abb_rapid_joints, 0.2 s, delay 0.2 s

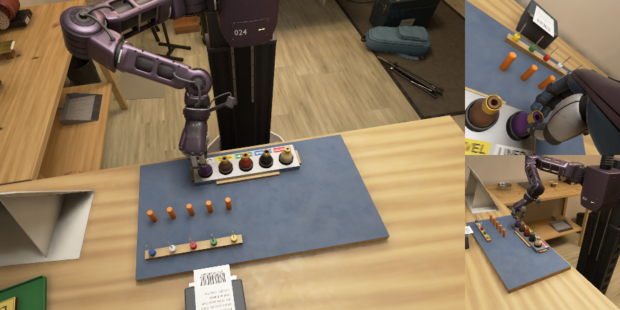R joints 106 53 -124 129 44 -75 108, 463 -191 95, 3 -1 -100, 95 -33 3, 13, tips 13 25 105, 21 51 106, 6 51 105, -9 36 47, -18 35 43. Torso joints 682. Base. Camera 914 -144 719, -59 4 -81, 15 99 -6
MoveAbsJ [105.9,52.6,-124.2,129.4,43.5,-75.1,107.6], vmax, fine, tool0;
g_MoveTo 13.2;
Set_thumb [12.8,25.0,104.7];
Set_index [20.6,50.7,105.7];
Set_middle [5.6,51.0,104.9];
Set_ring [-8.9,36.4,46.6];
Set_little [-18.5,35.4,42.6];
Set_torso [682.2];
Set_base [0.0,0.0,0.0];

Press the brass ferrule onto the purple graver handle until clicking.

MoveAbsJ [107.6,53.3,-123.3,130.2,45.7,-75.9,106.3], vmax, fine, tool0;
g_MoveTo 17.9;
Set_thumb [12.8,24.5,104.6];
Set_index [20.4,54.6,105.6];
Set_middle [5.7,53.5,104.8];
Set_ring [-8.9,35.4,49.6];
Set_little [-18.5,34.4,45.6];
Set_base [0.0,-0.1,0.0];
